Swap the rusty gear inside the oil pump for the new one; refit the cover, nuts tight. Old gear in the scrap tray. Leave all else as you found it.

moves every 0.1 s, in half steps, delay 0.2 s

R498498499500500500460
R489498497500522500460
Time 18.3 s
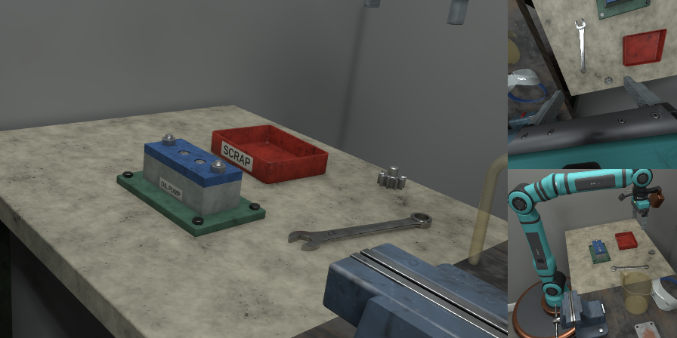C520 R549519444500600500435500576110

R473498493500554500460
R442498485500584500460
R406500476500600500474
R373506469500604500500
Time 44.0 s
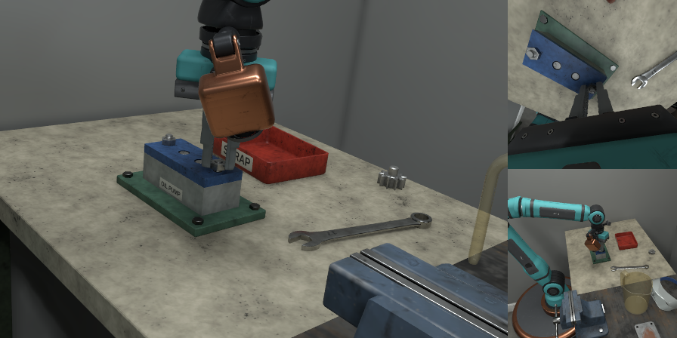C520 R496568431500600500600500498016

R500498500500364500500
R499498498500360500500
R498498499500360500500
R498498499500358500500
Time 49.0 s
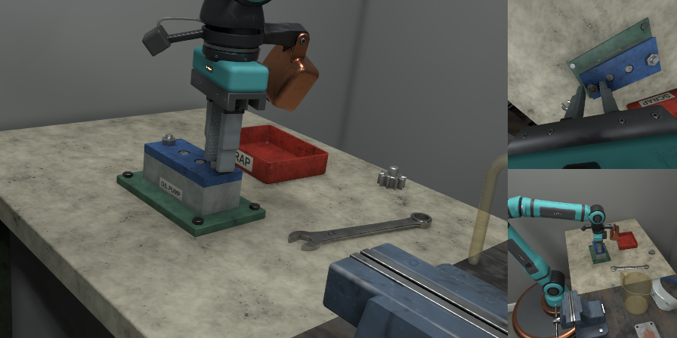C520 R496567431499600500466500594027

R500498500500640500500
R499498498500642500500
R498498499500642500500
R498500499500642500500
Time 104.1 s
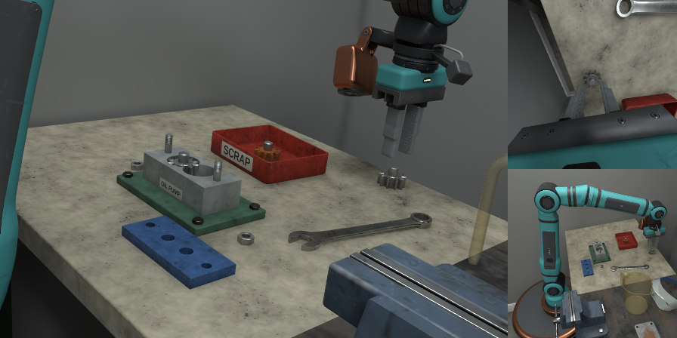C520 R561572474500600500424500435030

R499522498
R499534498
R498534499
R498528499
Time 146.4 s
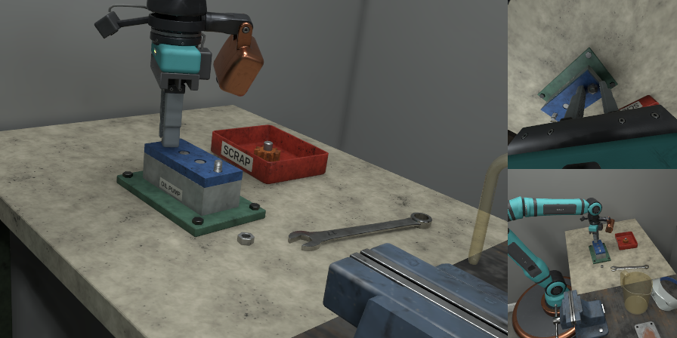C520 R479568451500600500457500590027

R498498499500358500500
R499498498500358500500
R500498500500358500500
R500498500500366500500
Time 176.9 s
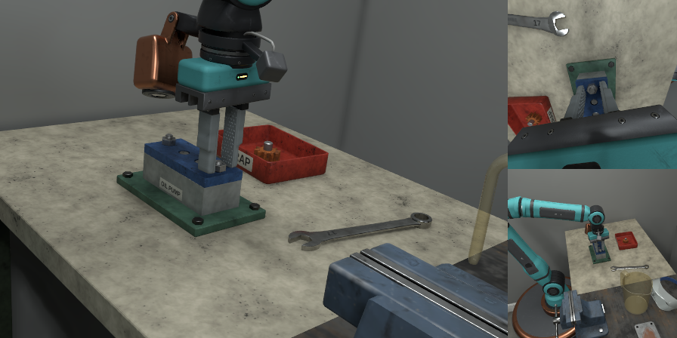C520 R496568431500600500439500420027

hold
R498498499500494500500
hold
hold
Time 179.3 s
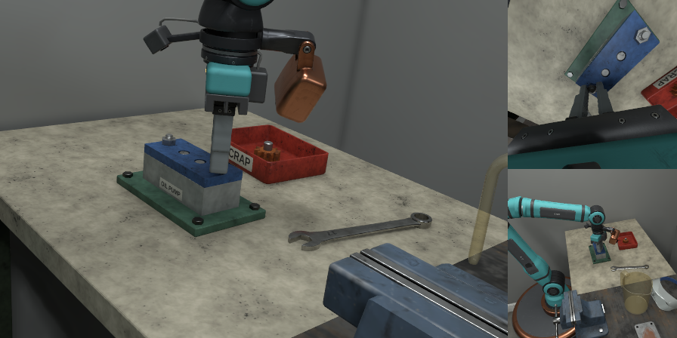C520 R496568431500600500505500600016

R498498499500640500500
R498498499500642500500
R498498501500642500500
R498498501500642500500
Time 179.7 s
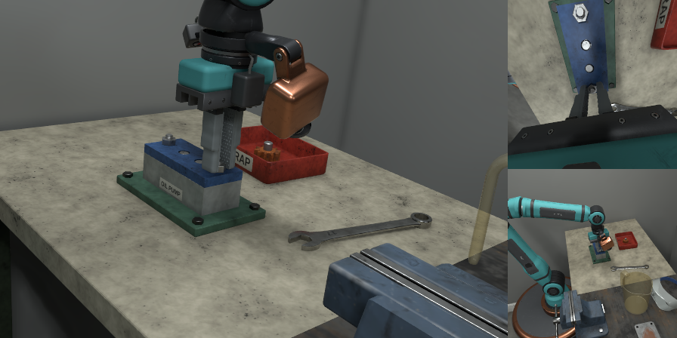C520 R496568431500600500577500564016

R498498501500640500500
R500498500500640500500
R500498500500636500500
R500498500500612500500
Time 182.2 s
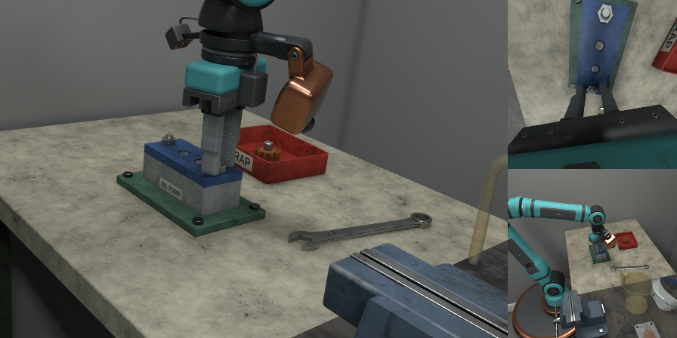C520 R496569431500600500537500593027

R499498498500358500500
R498498499500358500500
R498498499500358500500
R498498501500358500500
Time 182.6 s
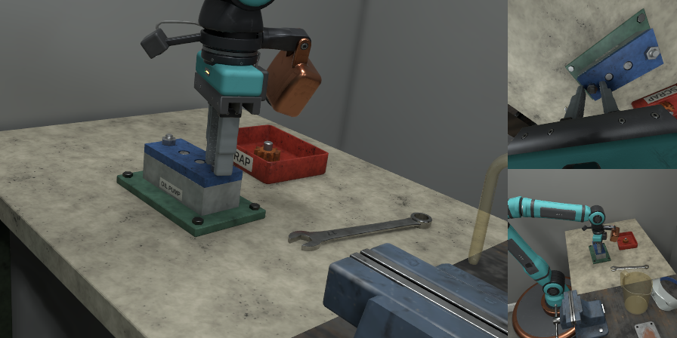C520 R496568431500600500458500591027

R500498500500360500500
R499498498500366500500
R499498498501392502500
R499498498501422502500
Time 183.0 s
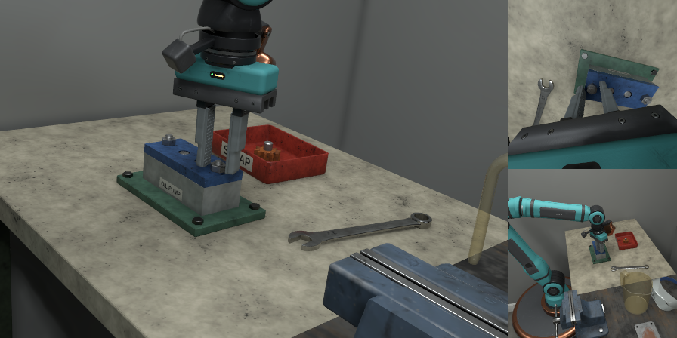C520 R496568431500600500405500530027

R500498500501458502500
hold
hold
hold
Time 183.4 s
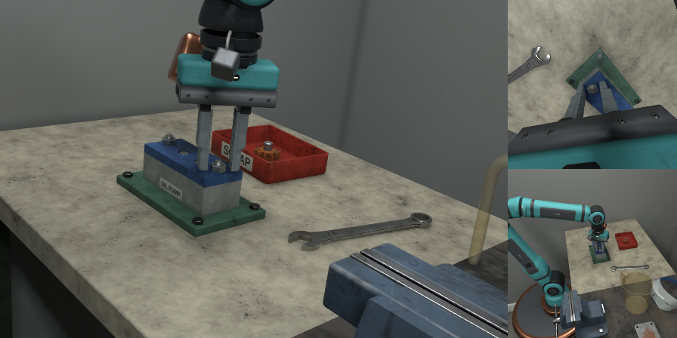C520 R496568431500600500402500478027

R498500499500502500473
R498500499500516500500
R499500498499538498500
R499500498499574498500
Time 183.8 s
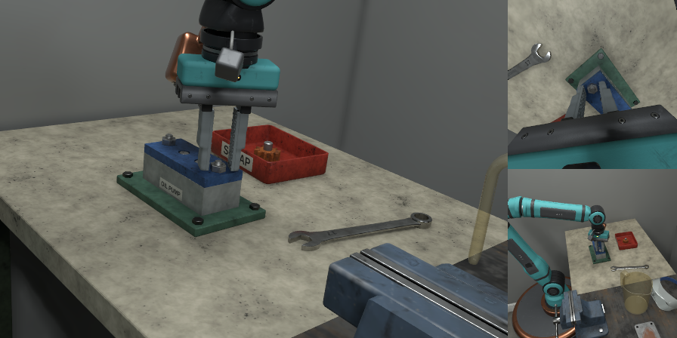C520 R496568431499600500403499476017

R499500498500604500500
R499500498500626500500
R499500498500634500500
R498500499500636500500
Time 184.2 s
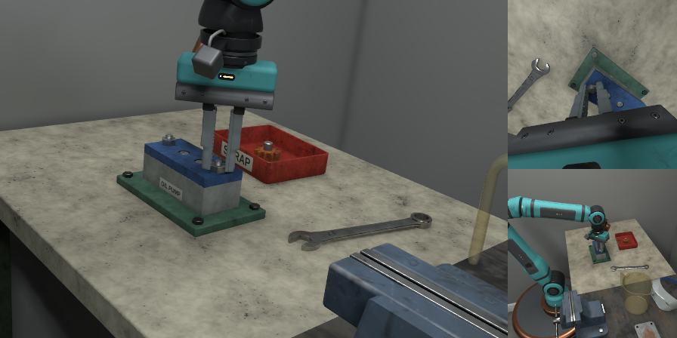C520 R496568431500600500402500520016

R498500499499636498500
R498500499499636498500
R498500499500636500500
R498500499500636500500
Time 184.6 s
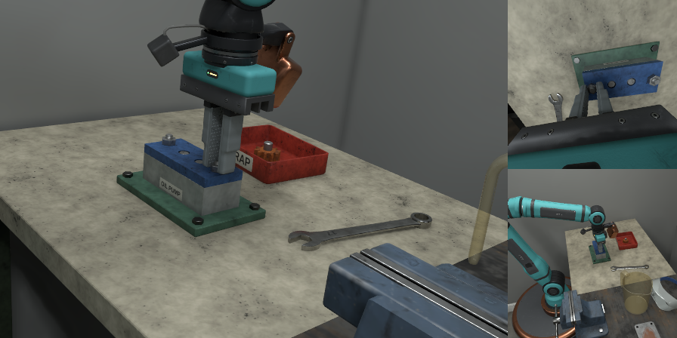C520 R496568431500600500445500583016

R498500499500638500500
R498500499500638500500
R498500499500636500500
R498500499500636500500
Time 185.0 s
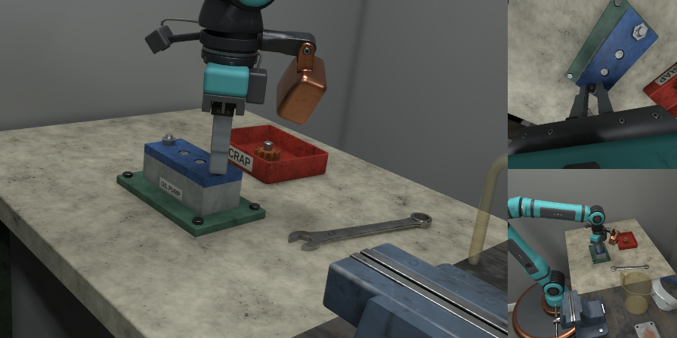C520 R496569431500600500511500599016

R498500499500636500500
R498500499500636500500
R498500499500636500500
R498500499501636502500
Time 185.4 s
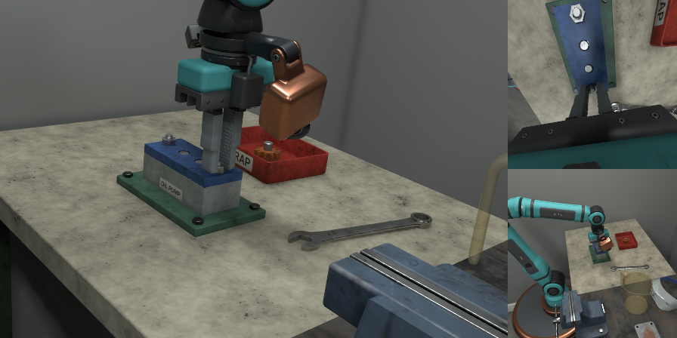C520 R496569431500600500579500561016

R498500499501632502500
R498500499501610502500
R498500499498580501500
R498498501498546501500
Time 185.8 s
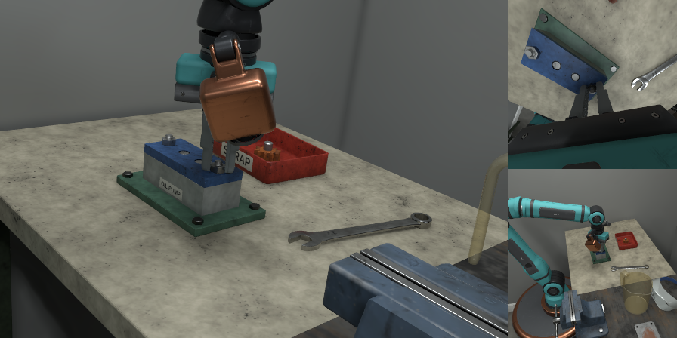C520 R496569431500600500599500487016

R500498500500522500500
hold
hold
hold
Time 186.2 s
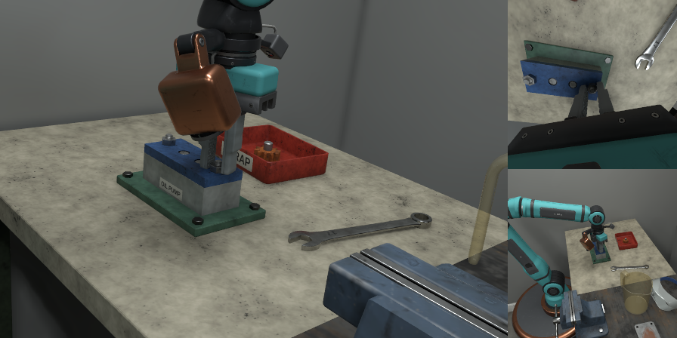C520 R496569431500600499589500453018

R500498500500500500512
hold
hold
R498498499
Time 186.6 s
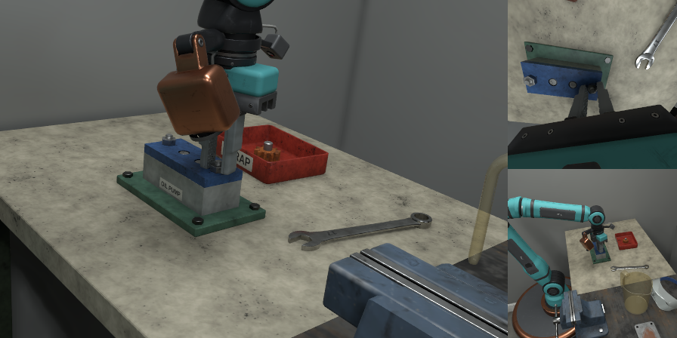C520 R496569431500600500588500453021

R498490499500498500500
R498474499500494500500
R508460498500470500500
R526452497500432500500
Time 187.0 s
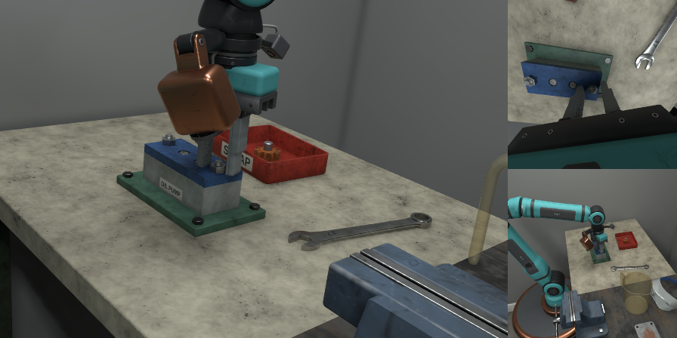C520 R496568431500600500588500453030

R548454495500398500500
R577466493500382500500
R598480493500380500508
R614492491500380500500
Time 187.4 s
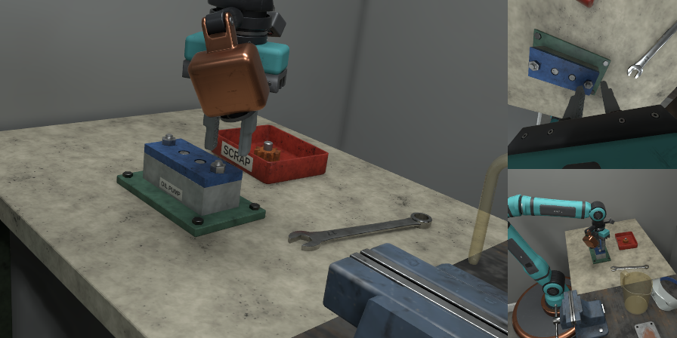C520 R501561431500600500600500491030

R622498491500378500500
R623502488499376498500
R618510490499374498500
R607520491501374498500
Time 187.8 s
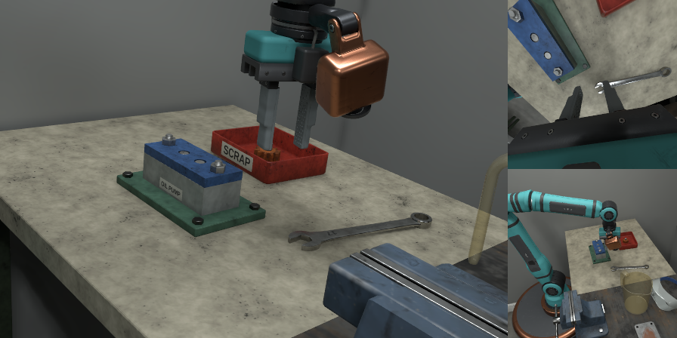C520 R517559430499600500587501550038

R585544493501370498500
R562566493501368498500
R536574496499368498500
R518566497499374498500
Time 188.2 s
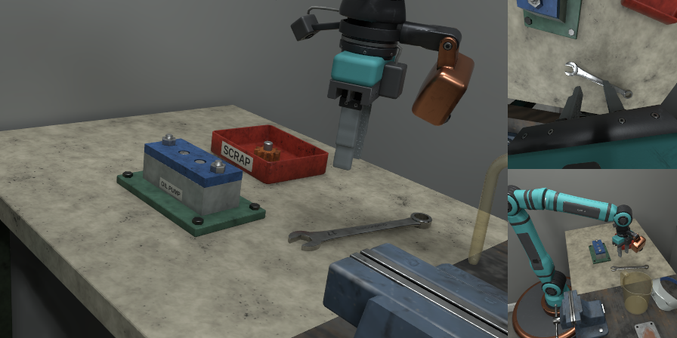C520 R537564428499600500521500598038

R506544498500408500500
R499526498500448500500
R498510499
hold
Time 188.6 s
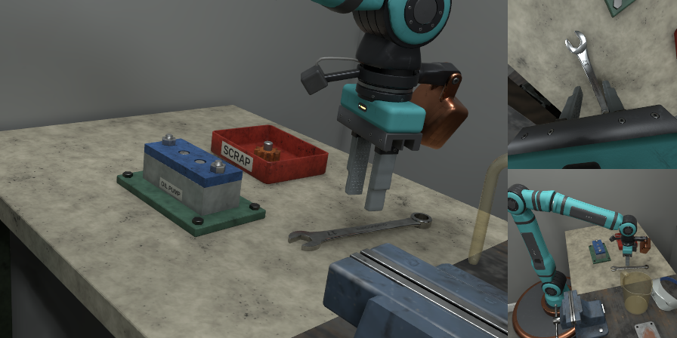C520 R541574428500600500460500592038

R498500501
hold
hold
hold
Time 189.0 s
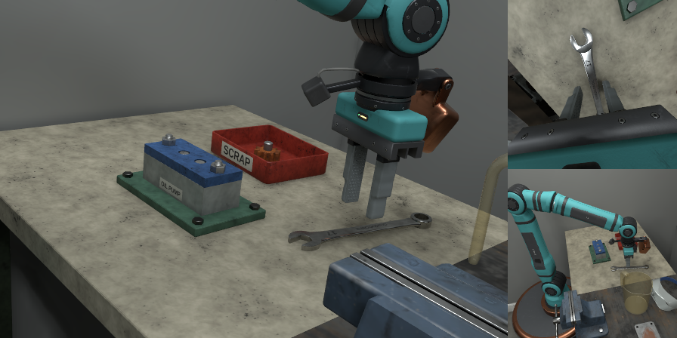C520 R541576428500600500453500588038

R498512499
R498526501
R498538501
R498540501
R498532499
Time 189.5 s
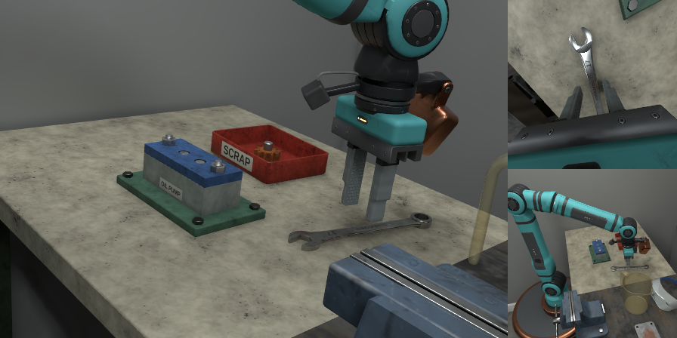C520 R541577428500600500453500588038

R498522499
hold
R498502501
hold
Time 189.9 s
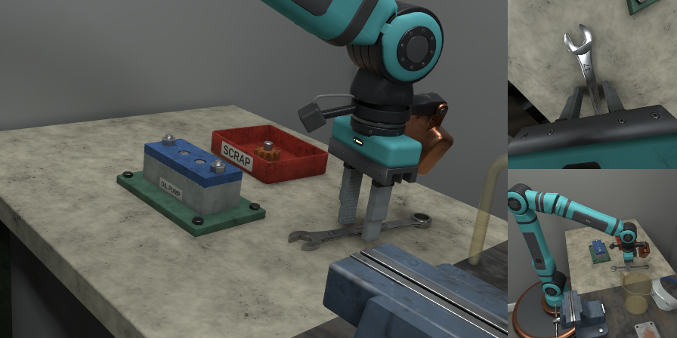C520 R541584428500600500453500588038

hold
R498498499500500500462
hold
hold
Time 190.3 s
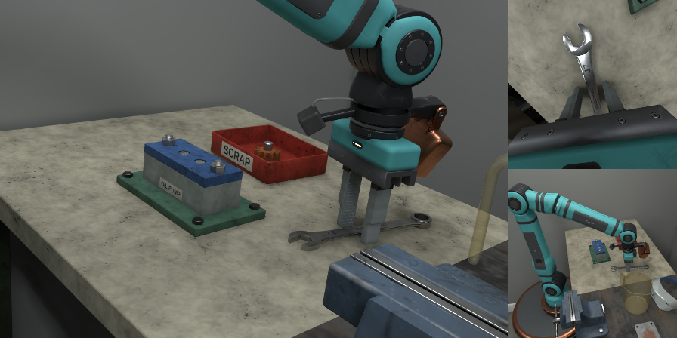C520 R541584428500600500453500588035

R500498500
R498488501500498500500
R497474503500494500500
R482444517502482499500
R459414540502464499500
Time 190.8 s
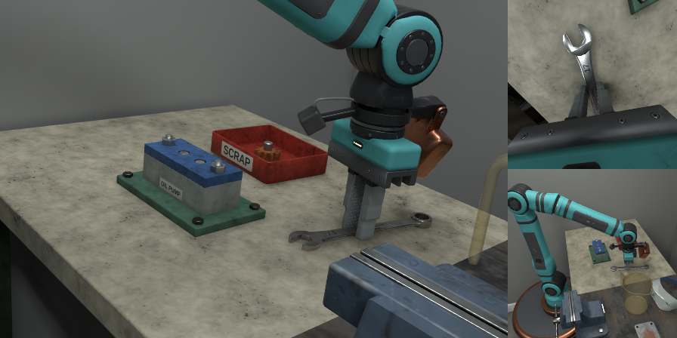C520 R541584428499600500453500588018

R425398573500450500500
R390402603500440500500
R364424621500440500500
R352448624502442499500
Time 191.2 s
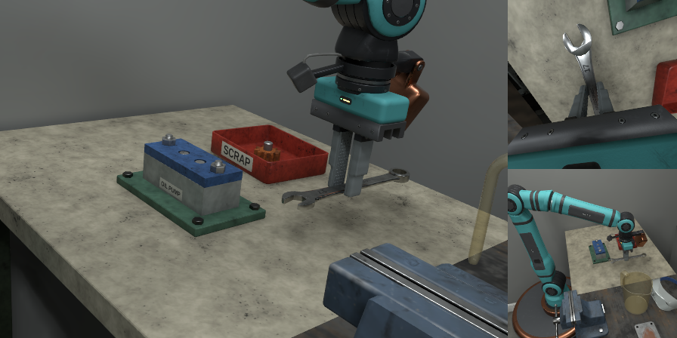C520 R534570436500600500436500576018

R349466621502444501500
R351482614502446501500
R353490612501446504500
R355502605501444502500
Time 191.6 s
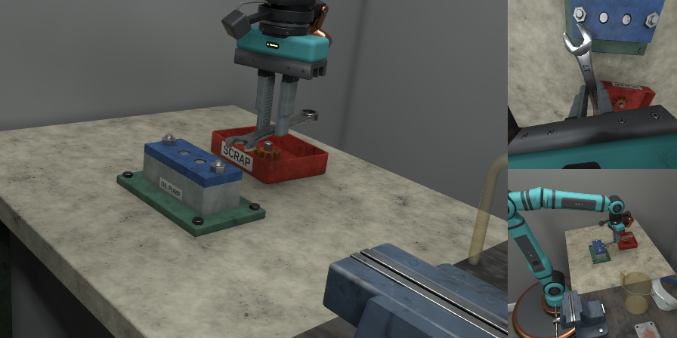C520 R510562456501600499414501551018

R357512598501442502500
R385524572502450501500
R421534543503460503500
R459532518503476503500
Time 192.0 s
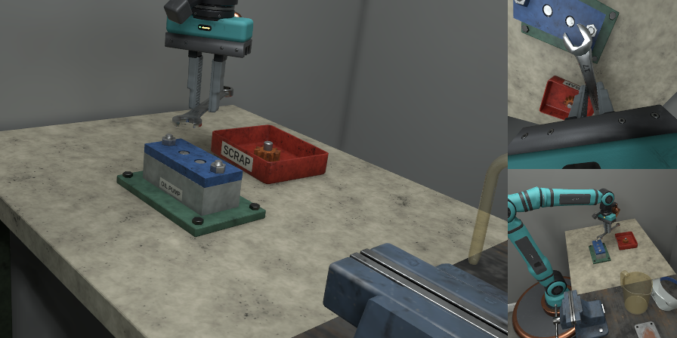C520 R486562473501600499402501520018

R483524505501488502500
R494512500
hold
hold
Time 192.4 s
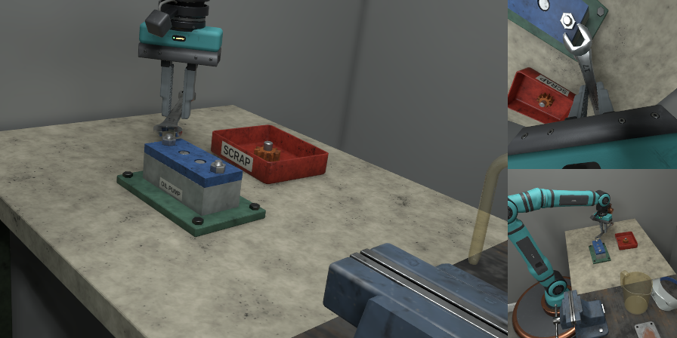C520 R479568477500600500400500506018

R500498500
hold
hold
R499500496500502500500
R500500492
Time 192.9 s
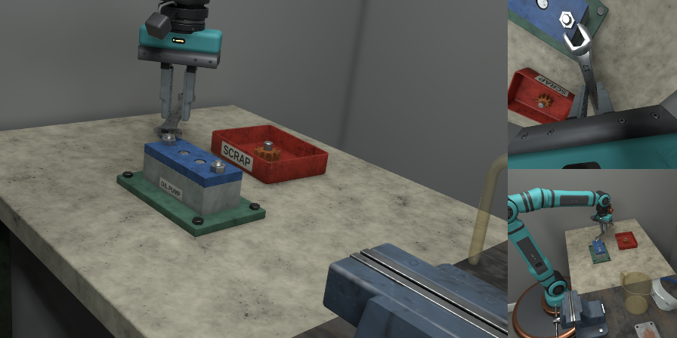C520 R479568477500600500400500506018

R502500485
R503498481
R504498476
R504498476500502500500
R509498481500510500500
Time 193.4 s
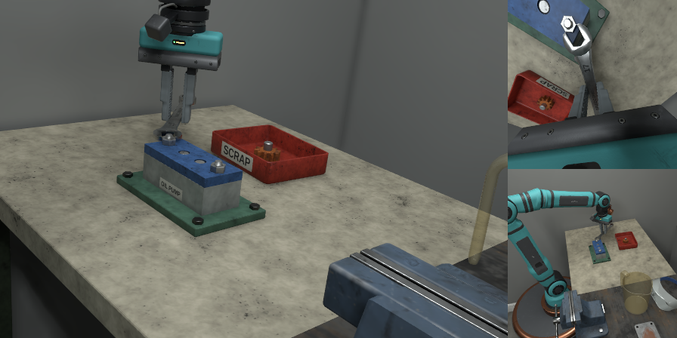C520 R479569476500600500400500507018

R517498485500522500500
R528498488500540500500
R538498487500554500500
R543498484499564498500
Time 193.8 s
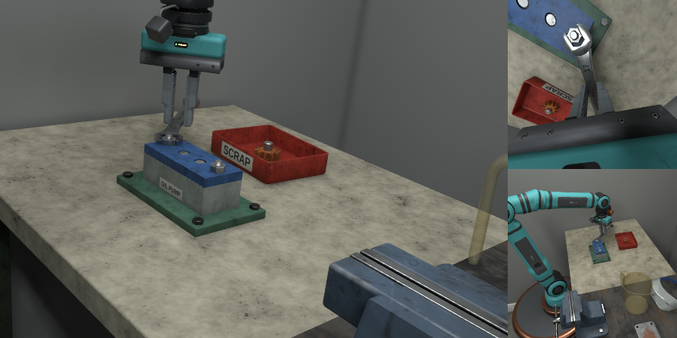C520 R481569472500600500401500511018

R546498479499568498500
R546498473499570498500
R545498469499572498500
R542498463498572499500
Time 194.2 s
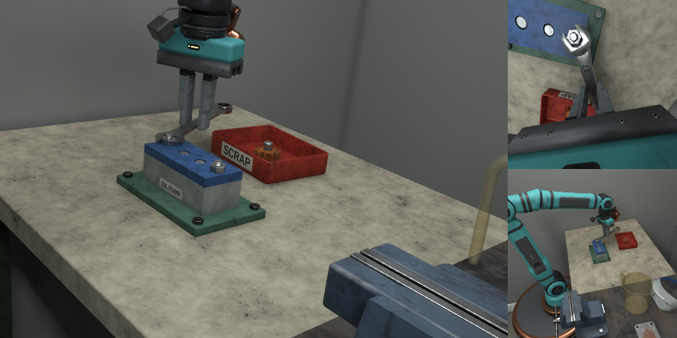C520 R488569470499600500412499548018

R539498460498572499500
R533498455498572499500
R530498452498572499500
R525498449497568497500
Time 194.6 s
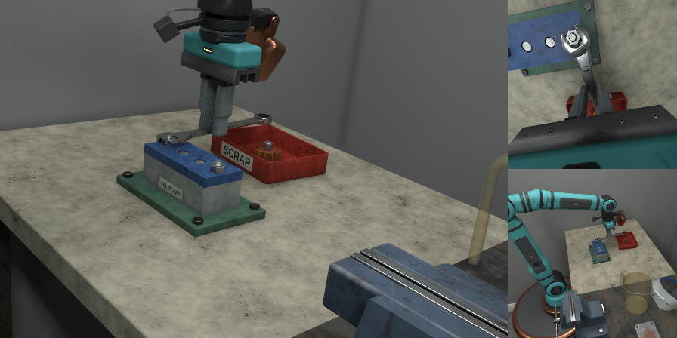C520 R494569466499600501438498578018

R520498451495562497500
R514498454496552499500
R510498460496542499500
R506498469496528499500
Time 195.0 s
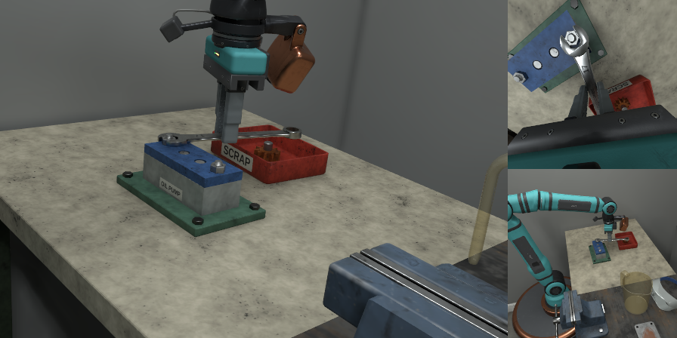C520 R498569460500600502467498594018

hold
hold
hold
R497498497496488499500
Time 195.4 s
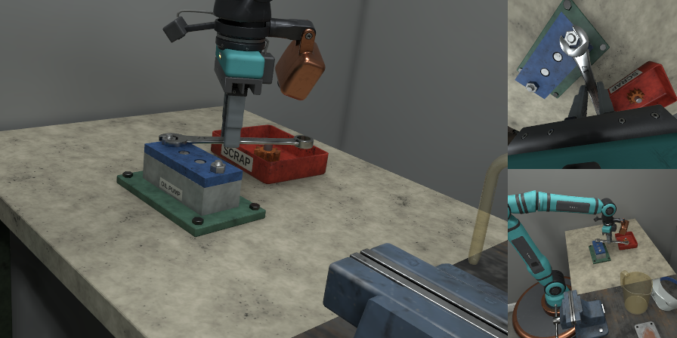C520 R499569457500600502484498599018

R498498507496476499500
R503498512496476501500
R513498517
R523496516500494500500
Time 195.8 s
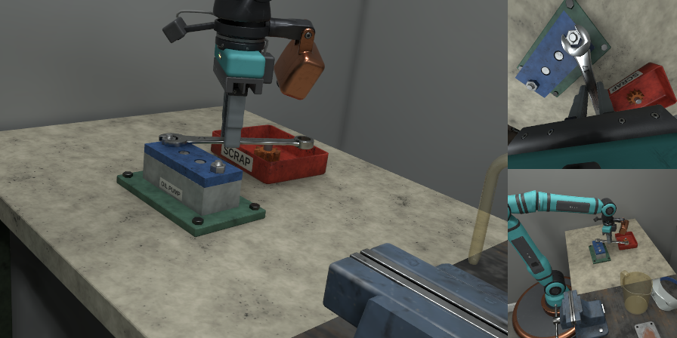C520 R499569457500600501479499598018

R525492516
R516476514500492500500
R508458512500480500500
R507448504500452500500
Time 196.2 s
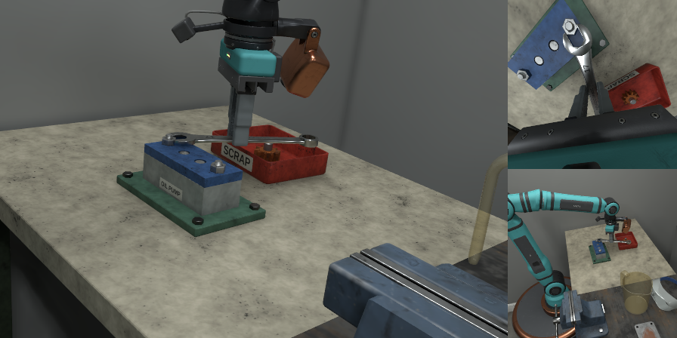C520 R503568460500600500473500596018

R514448490502424499500
R521472469502402499500
R523500454500398500500
R508530462500410500500
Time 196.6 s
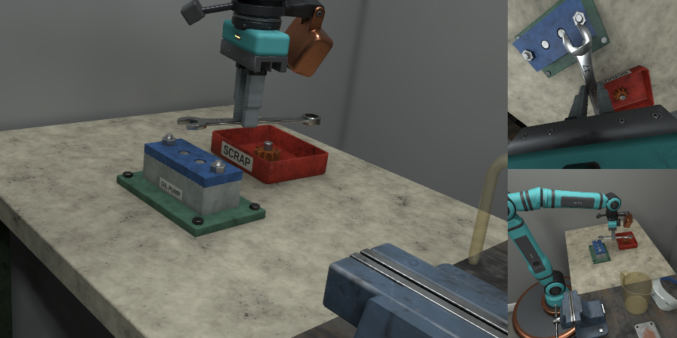C520 R504562461500600500452500588018

R494544479500430500500
R486542496500458500500
R492526500
R496512499
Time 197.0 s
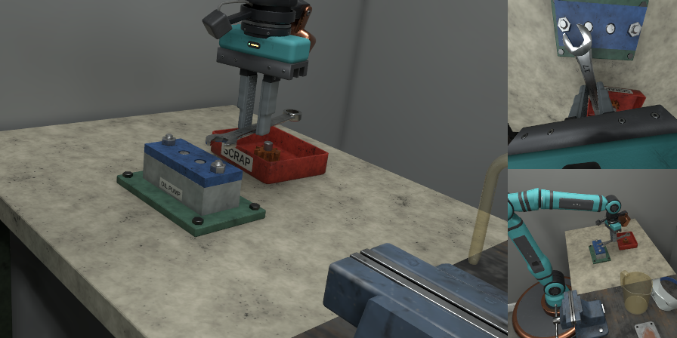C520 R506564455500600500414500551018

hold
hold
hold
R497498497500498500500
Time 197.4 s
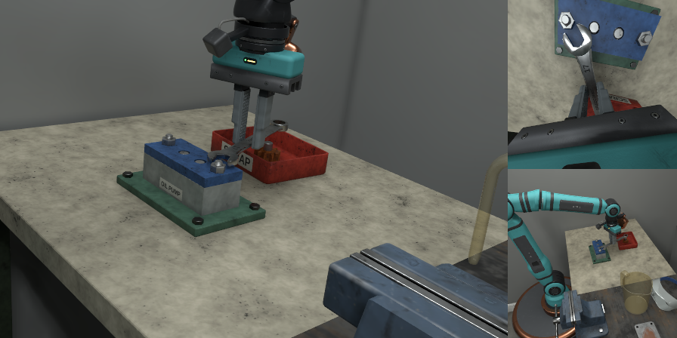C520 R505568455500600500410500543018

R494500493500496500500
R492500488
R493500481
R494498477
R495498476
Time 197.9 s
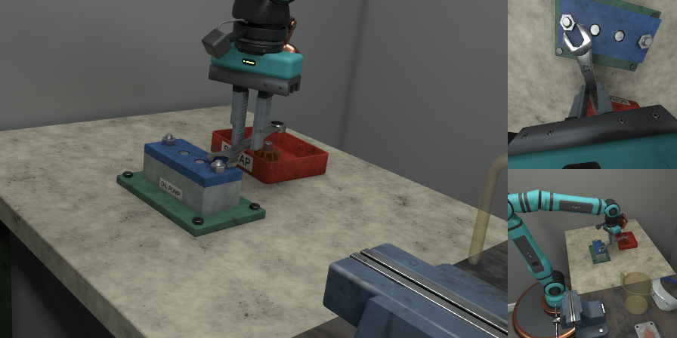C520 R505569454500600500409500542018

R502498479500508500500
R509498481500520500500
R523496479500540500500
R531496477499554498500
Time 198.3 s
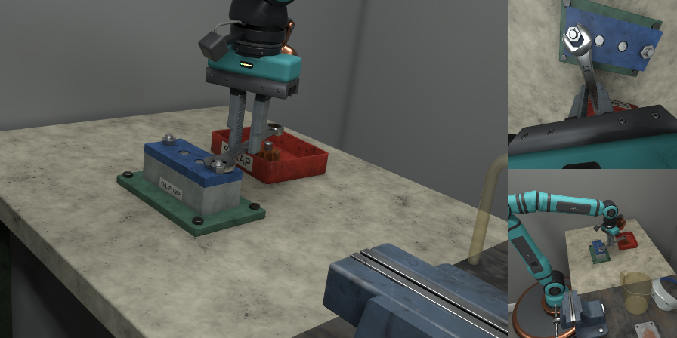C520 R504569451500600500409500542018

R535496469499566498500
R536498465498570499500
R534498459498570501500
R531498456498570501500
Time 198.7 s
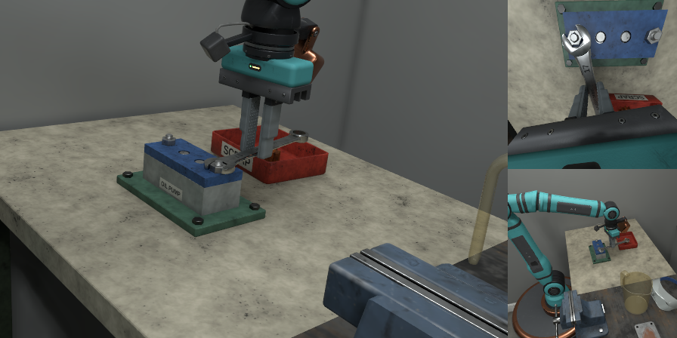C520 R509569447500600501427499569018

R526498451498570499500
R521498450498572499500
R518498445498572499500
R514498444498572499500
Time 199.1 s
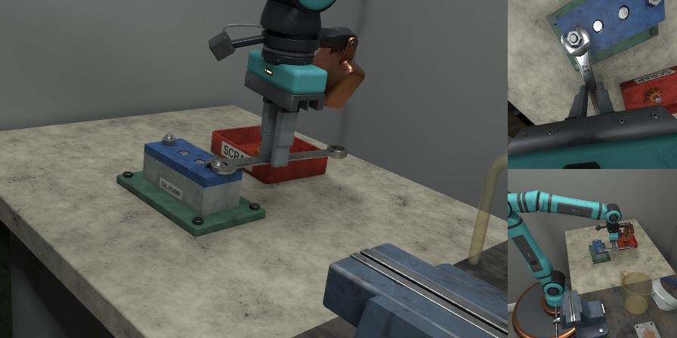C520 R514569442499600501455499589018

R507498444496568499500
R502498448496562499500
R500498454496552501500
R497498461496542501500
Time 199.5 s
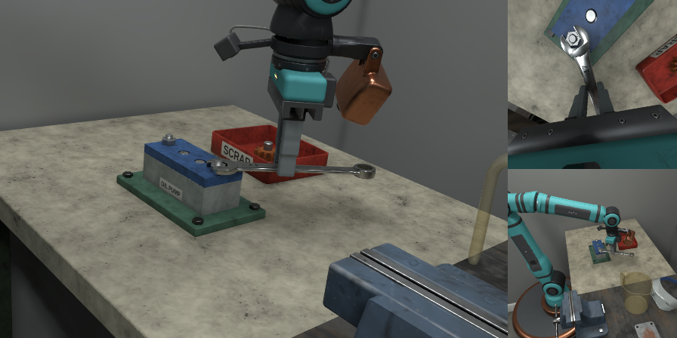C520 R517569434500600502493498600018

R496496470496528501500
hold
hold
hold
